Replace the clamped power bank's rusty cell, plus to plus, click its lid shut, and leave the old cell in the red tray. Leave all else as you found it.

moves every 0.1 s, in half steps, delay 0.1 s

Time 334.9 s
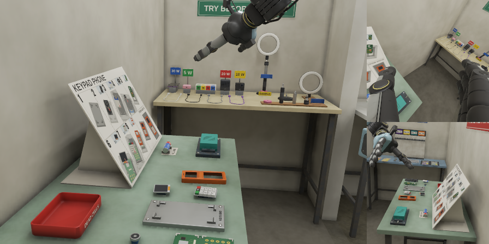C516 R532512530461549578578472556152t500408676i530590678m500590678r470590678e644409440

hold
Ri500503499r500503499
Ri500513494r500513494
Ri500520490r500520490
Ri500528482r500528482
Ri500522485r500522485
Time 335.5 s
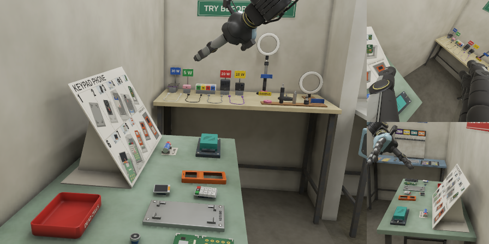C516 R532512530461549578578472556152t500408676i530605672m500590678r470605672e644409440

Ri500515489r500515489
Ri500508494r500508494
hold
hold
R498504497498502501500t500504500m500497500
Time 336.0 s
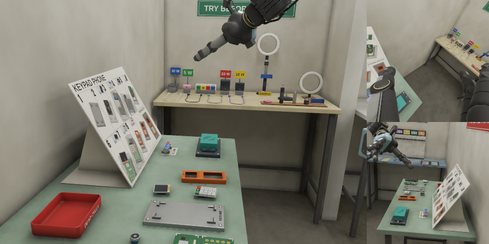C516 R532512530461549578578472556152t500407676i530624657m500590678r470624657e644409440

R497512492496504501500t500507500m500493500
R494522485492508503500t500510500m500490500
R494532477491514504500t500511500m500489500
R491542470487518506500t500510499m500490499
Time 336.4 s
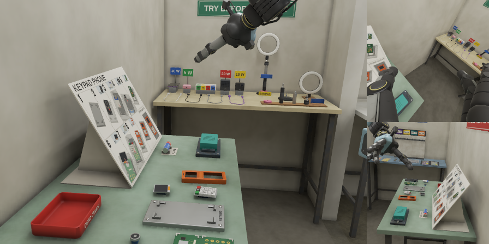C516 R531515529463551578580475555146t500414676i530625657m500583679r470625657e642410441

R489552466485522506500t500508499m500490499
R486556463485524506500t500506499m500490499
R486558463485526506500t500506500m500489500
R486560463485528506500t500507500m500489500
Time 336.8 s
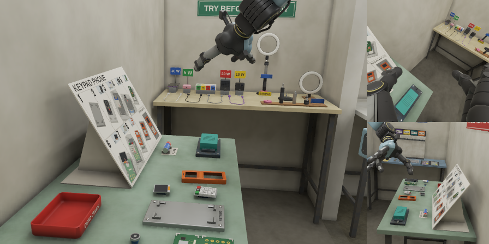C516 R529525522472557577588484544122t500425676i530625657m500570678r470625657e634411444

R486560463486528508500t500508500m500494500
R486560463487528506500t500508500m500494500
R489562464489528505500t500509500
R487562465489528505500t500509500
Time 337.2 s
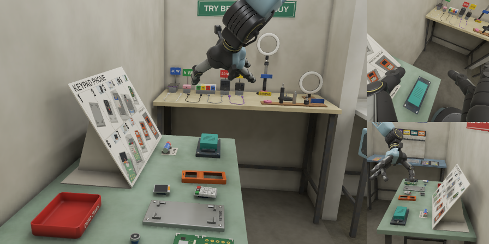C516 R527538514485564575596492526105t500432676i530625657m500560678r470625657e621415448

R486562466491528504500t500502500i500499501m500491500r500499501
R487562468492528506500t500512500i500496504m500474498r500496504
R489564466493528505500t500499500i500499500m500501500r500499500
R490564473495524503500t500502500i500501499r500501499
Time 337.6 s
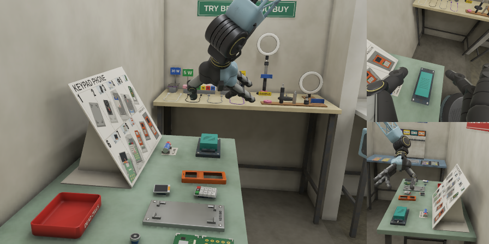C516 R525551506498568573600497506087t500439676i530624658m500550678r470624658e607421452

R491564477497520502500t500502500m500511501e439536518
R495560486497514502500t500500499i500503497m500506500r500503497
R498552494498508501500i500504497r500504497
R499538496t500499500
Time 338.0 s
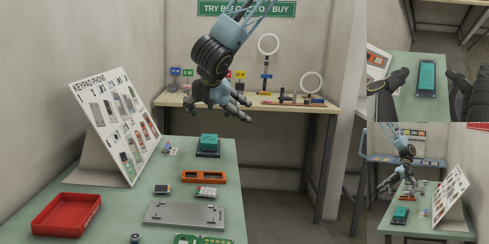C516 R523564502507570571600499491090t500442676i530622659m500555678r470622659e594428455

R500528497i500503497r500503497
R500516500
hold
hold
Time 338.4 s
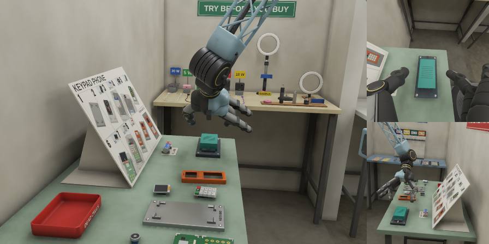C516 R523571501508571570599500489092t500441676i530625657m500557678r470625657e590431456

hold
hold
R501502502m500499500
R502516506t500504500m500496500
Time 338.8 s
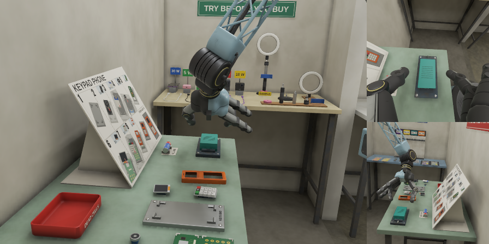C516 R523571501508571570599500489092t500441676i530625657m500557678r470625657e590431456

R502532510t500507500m500493500
R502548516t500510500m500490500
R503554518t500510500m500489500
R503550515t500511500m500488500
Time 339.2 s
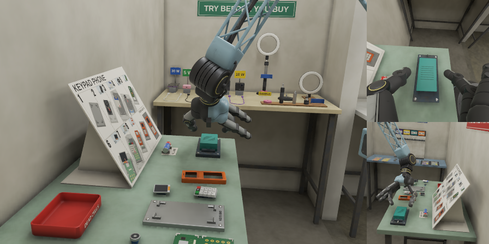C516 R524578504508571570599499489078t500447676i530625657m500549678r470625657e586434457

R502538510t500511500m500488500
R502528506500500503500t500512500m500488500
R501524504t500512500m500488500
R500514503t500508500m500499500
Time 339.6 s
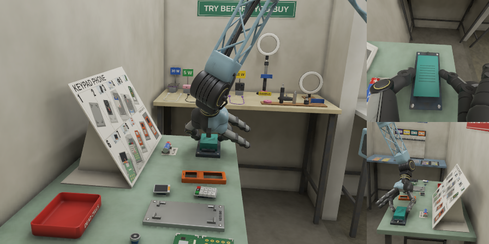C516 R524586506507571570599500489054t500459676i530625657m500537678r470625657e581438459

Rt500511497i500497503m500481495r500497503
R501504502t500523493i500493506m500462486r500493506
Rt500532488m500449476
Ri500492506m500450478r500492506
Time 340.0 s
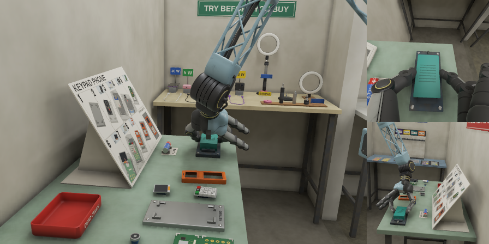C516 R524587506507571570599501489051t500461676i530621660m500536678r470621660e580439460

Rt500533488i500492506m500449477r500492506
Ri500492506r500492506
Ri500492505r500492505
Ri500492505r500492505
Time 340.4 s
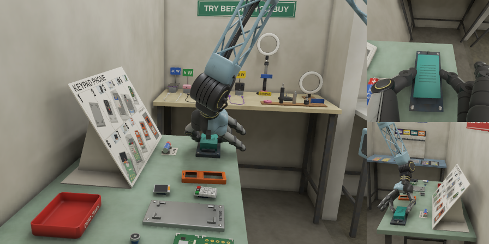C516 R524587506507571570599501489051t500462675i530612667m500536677r470612667e580439460

Ri500492505r500492505
Ri500492505r500492505
Ri500492504r500492504
hold
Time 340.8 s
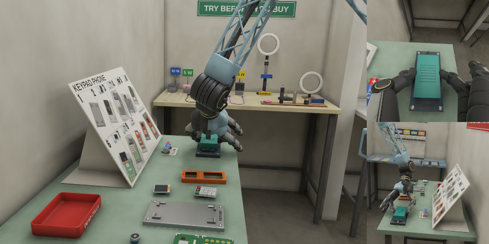C516 R524587506507571570599501489051t500462675i530602673m500536677r470602673e580439460

hold
R502496499i500496502r500496502
R502490499
R502486499
R502480499
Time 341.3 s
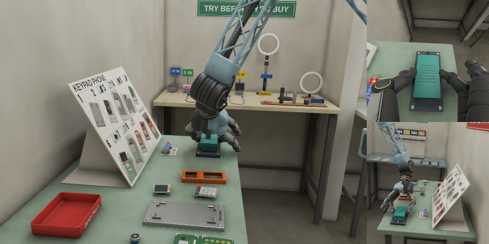C516 R524587506507571570599500489051t500462675i530596676m500536678r470596676e580439460

R502474499
R500472500
R502462489
R503458473
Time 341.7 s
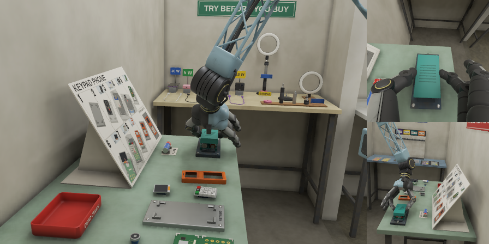C516 R524582506507571570599501489051t500462675i530595677m500536678r470595677e583436459

R507474444
R508496418
R510508403e489500471
R511510397
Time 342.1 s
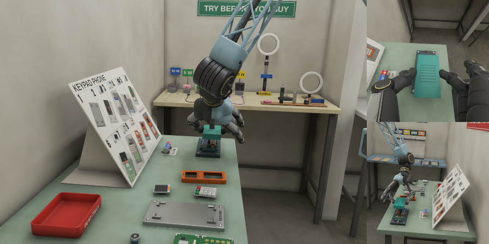C516 R526576495507571570599501489051t500462675i530595677m500536678r470595677e587432453

R509516405
R504520412
R498520435
R497514458
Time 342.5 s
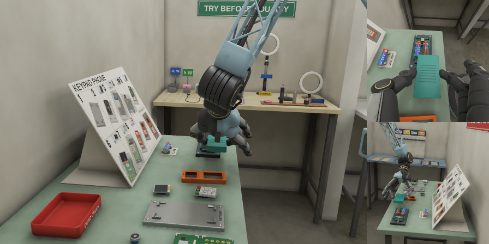C516 R527579475507571570599501490051t500462675i530595677m500536678r470595677e583434447

R498508480
hold
hold
hold
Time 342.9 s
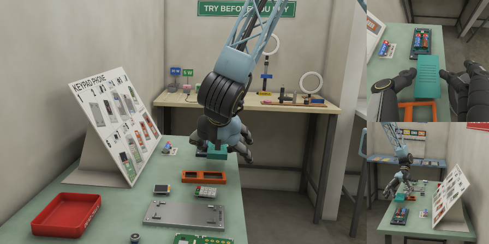C516 R527581469507571570599501489051t500462675i530595677m500536678r470595677e581435444

R498516501t500528491i500499500m500456482r500499500
R497534502t500522494m500463487
R495542503t500519495m500468490
R497540502t500517496m500471491
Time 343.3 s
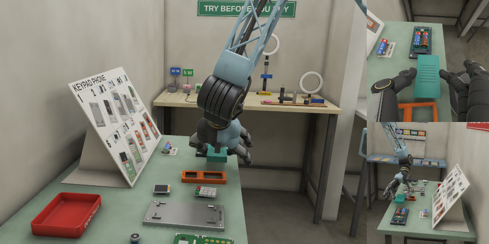C516 R527585470507571570599501489051t500462675i530594677m500536678r470594677e578437445

R500532500t500516497m500473493
R500524500t500515497i500501500m500475493r500501500
R500512500t500514497m500477494
Rt500514497
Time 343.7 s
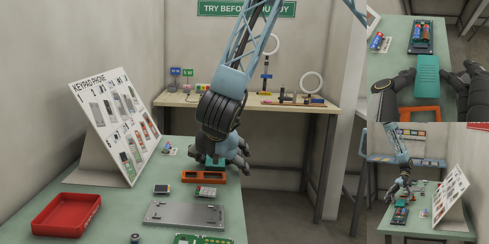C516 R526592470507571570599500489052t500461676i530594677m500536678r470594677e573442445

Rt500513497m500478494
Rm500479495
Rt500512498
Rt500503502i500505497m500489500r500505497
Rt500483506i500515492m500513505r500515492
Rt500460504i500521487m500539504r500521487
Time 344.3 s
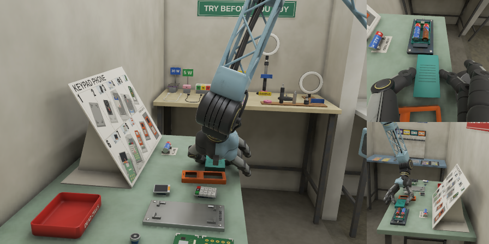C516 R526592470507571570599501489053t500459677i530597675m500536679r470597675e573442444

Rt500451499i500521486m500550500r500521486
Rt500460495i500516489m500541498r500516489
Ri500510492m500528495r500510492
Rt500494498i500506495m500515496r500506495
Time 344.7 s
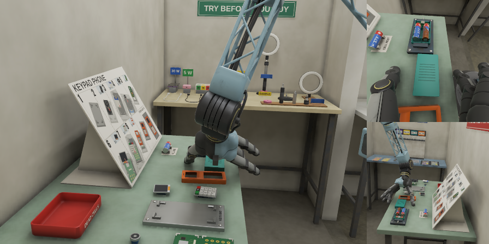C516 R526592470508571570599500489142t500414678i530621660m500580681r470621660e573442445

Rt500494498
R500496500t500499499m500501499
R500484500t500503499m500493500
R501466502500498500500t500508499m500490499
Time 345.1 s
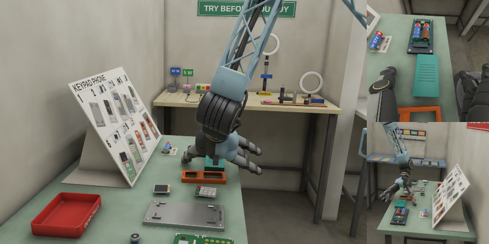C516 R526592470507571570599500489152t500409677i530624657m500588679r470624657e573442445

R505448507495486496500t500509499m500490499
R505440511491474491500t500510499m500490499
R507446517489464488500t500509500m500490500
R507460520488458486500t500508500m500489500
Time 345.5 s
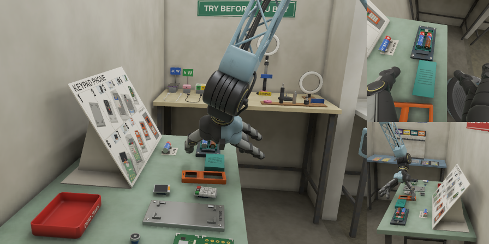C516 R527581471501573568600496502131t500420676i530624657m500575678r470624657e582434446

R509472523488454486500t500507500m500489500
R509476520489452488500t500507500m500489500
R509480520492452489500t500507499m500489500
R509482520493452490500t500508499m500488500
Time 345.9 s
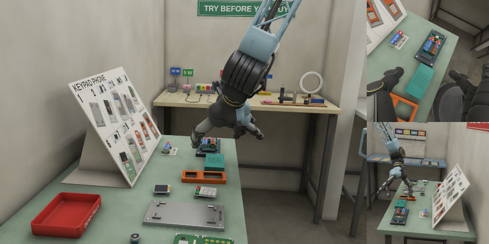C516 R528575475487579560593488536110t500429676i530624657m500562678r470624657e597425449

R508486521496450491500t500508499m500488500
R508486521497450492500t500509500m500488498e559476510
R508488521498452494500t500509500m500488492e556480510
R509488523500452493500t500510500m500488487
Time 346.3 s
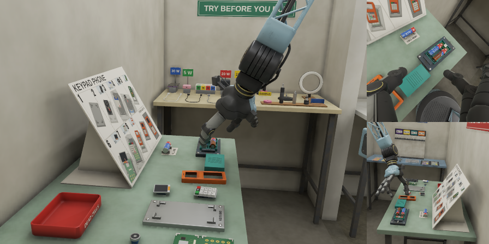C516 R530572480472582550573484567087t500437676i530624657m500547677r470624657e610419451

R508488521500450493500t500510500m500489485
R506490523500450493500t500510500m500490489
R505492524501452494500t500510496m500496494
R503494522503452493500t500511491m500497498
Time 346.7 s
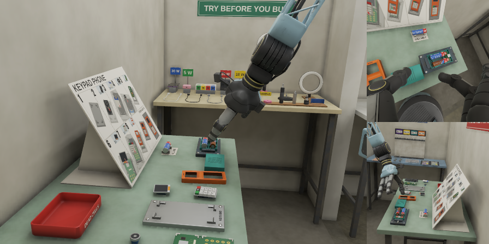C516 R531570484460583538543480588061t500448676i530624657m500533661r470624657e620416452

R503496522503452493500t500511487m500497500
R503496522500452493500t500511485
R502498520498458494500t500510489
R500498517499464496500t500503499i500500501m500497499r500500501
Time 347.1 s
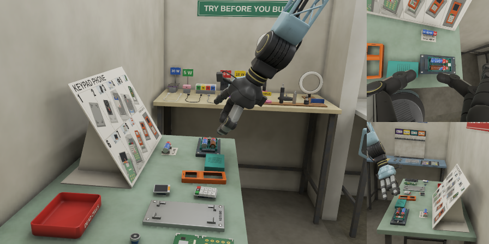C516 R531569488454585524509477597044t500463661i530624657m500530660r470624657e625415454

R500500514500468497500t500495504i500501500m500500499r500501500
R499502516500470497500t500497500m500501500
R499502516499472498500t500502498
R498500514499472498500t500505497m500501501
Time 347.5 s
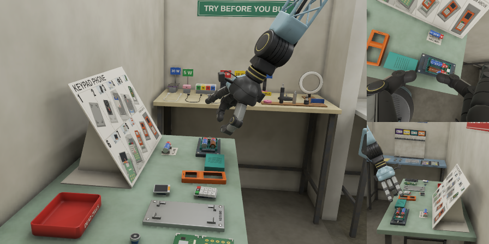C516 R531570491452587514486477596043t500462660i530625657m500529660r470624657e628415461

R500502514498470497500
R497504517498460497500t500503499e504512544
R496506522496454498500
R496508525494450499500
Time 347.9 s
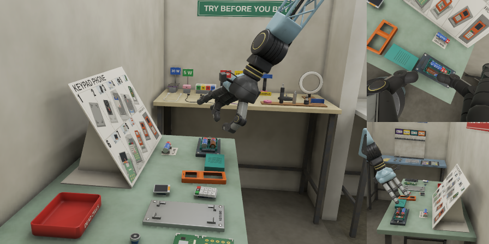C516 R531570494452588500461479590040t500467658i530625657m500530660r470625657e630417470

R495510523492450499500t500501500
R495512523490450500500
R495514523491452501500
R495512523491452504500
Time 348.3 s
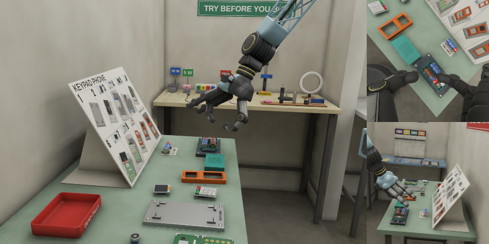C516 R530573498457587478431483571039t500468658i530625657m500530660r470625657e629422483

R493512522489452508500
R495514523488454511500
R496514525486454512500
R495514521486454515500
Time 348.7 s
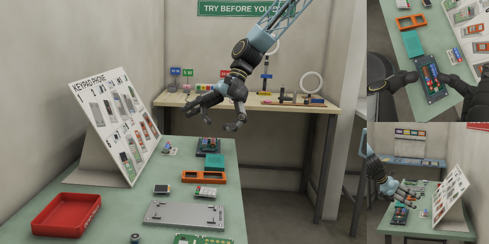C516 R529575503463583458412483544039t500468658i530625657m500530660r470625657e628432500

R493516522486456515500
R495514521485460518500
R494510516487468516500
R496508512490478514500
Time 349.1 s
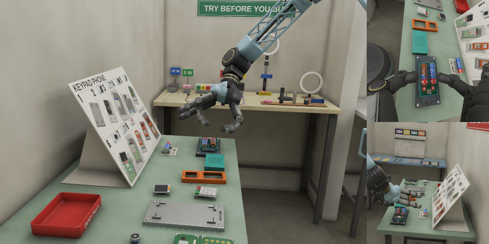C516 R528578507470574439405475517039t500468658i530625657m500530660r470625657e627445516

R497504507494486509500
hold
hold
hold
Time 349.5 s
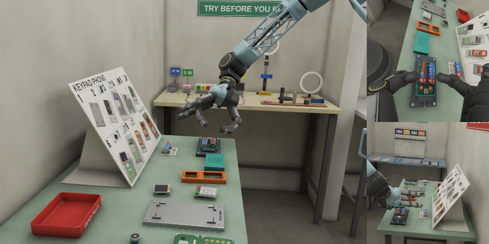C516 R528578508471570434405470510039t500468658i530625657m500530660r470625657e627452523

hold
R500502500
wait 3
R500514493t500503500m500497500
R501528484t500505500m500495500
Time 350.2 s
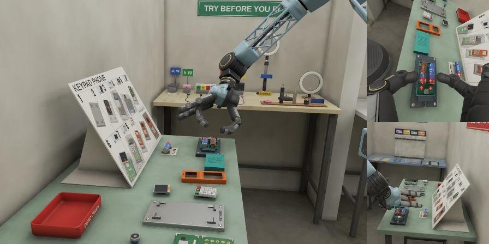C516 R528579508471570434405470510039t500468658i530625657m500530660r470625657e627452523

R502538482m500495500
R501536484t500504500m500495500
R500532490t500503500m500495500
R499524496t500503500
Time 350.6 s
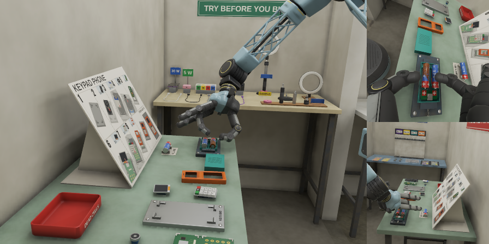C516 R528585505471570434405471510030t500472658i530625657m500525660r470625657e626455525

R500514500t500503500
Rt500499499m500499499
R500500500t500501498i500498502m500495498r500498502
Rt500501500i500499500m500499500r500499500
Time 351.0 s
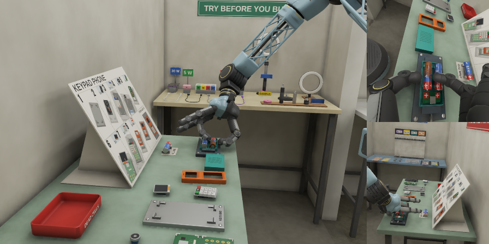C516 R528589504471570434405471510023t500475658i530625657m500521660r470625657e625457527

Rt500502499i500499500m500498499r500499500
R500502500t500501501i500501499m500500501r500501499
R500506500t500504500m500496500
R500506500t500505500m500496501
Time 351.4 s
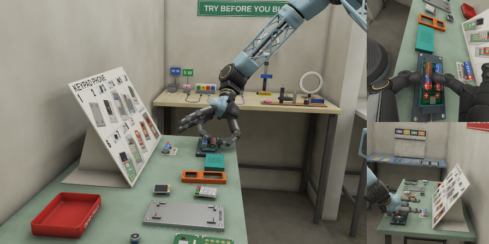C516 R528589504471570434405470510020t500475658i530624657m500519659r470624657e625457527

R500504500t500502500m500495500
Rt500505498i500498502m500493497r500498502
Rt500512493i500493506m500482489r500493506
Rt500519489i500493506m500472481r500493506
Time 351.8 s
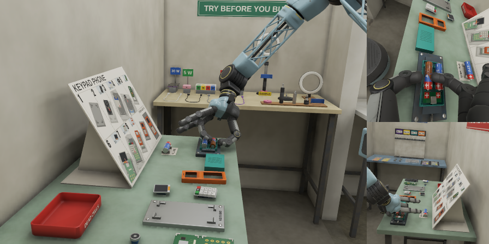C516 R528589504471570435405470510018t500477659i530625657m500518660r470625657e625458527

Rt500520487i500492506m500469478r500492506
Rt500521487i500492506m500468478r500492506
Ri500492506r500492506
Rt500521487i500492505r500492505
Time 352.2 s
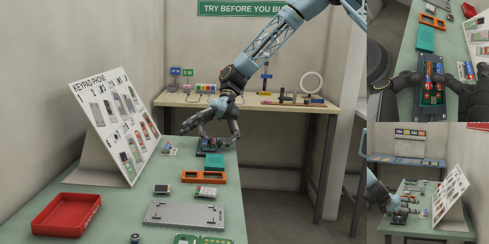C516 R528589504471570435405471510017t500477658i530616664m500518660r470616664e625458527

Ri500492505r500492505
R499500498i500492505r500492505
R499496498i500492505r500492505
R499494498i500492505r500492505
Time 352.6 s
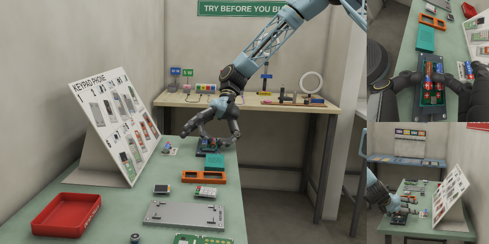C516 R528589504471570435405471510017t500477659i530606670m500518661r470606670e625457527

R499492498500498500500i500493503m500468477r500493503
R499488498i500496502r500496502
R499488498t500522486i500497501r500497501
R503492500t500519489i500497501m500469478r500497501
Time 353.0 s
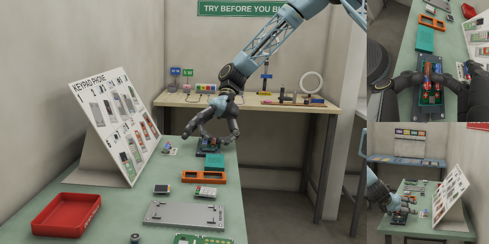C516 R527588504472570434405471509011t500481657i530597675m500515660r470597675e624457526

R500492500
R500482500
R500472500
R502466499
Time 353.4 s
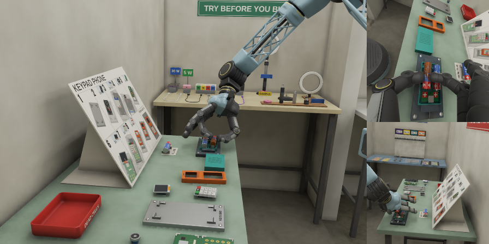C516 R528586504472570434405471509010t500481658i530594676m500514661r470594676e625455525

R500470500
R500482500
hold
R500498500
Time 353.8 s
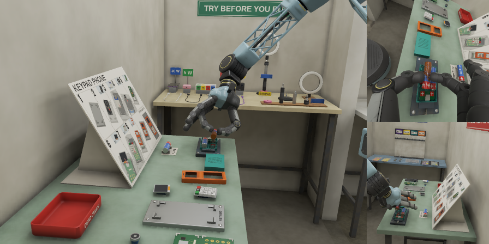C516 R528580504472570435405471509010t500481658i530594676m500514661r470594676e627451522

Rt500520486
R499498498
R498486490
R495472476500502500500
